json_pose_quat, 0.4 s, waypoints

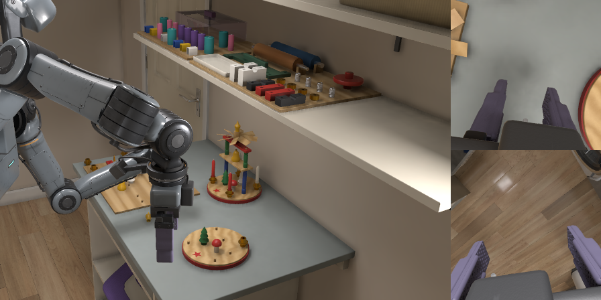R 541 -374 503, 0 0 -100, 0 -100 0, 94. L 521 519 121, 38 22 -90, 54 -84 2, 44. Base. Camera 617 -1176 1043, 3 91 -41, 100 -1 4
{"right": {"position": [0.541, -0.374, 0.503], "rotation": [0.000, -1.000, 0.000, 0.000], "gripper": 0.094}, "left": {"position": [0.521, 0.519, 0.121], "rotation": [0.052, -0.935, -0.277, -0.216], "gripper": 0.044}, "base": [0.000, 0.000, 0.000]}

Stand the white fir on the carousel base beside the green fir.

{"right": {"position": [0.540, -0.374, 0.503]}, "left": {"position": [0.415, 0.622, 0.128], "rotation": [0.080, -0.883, -0.413, -0.208]}}
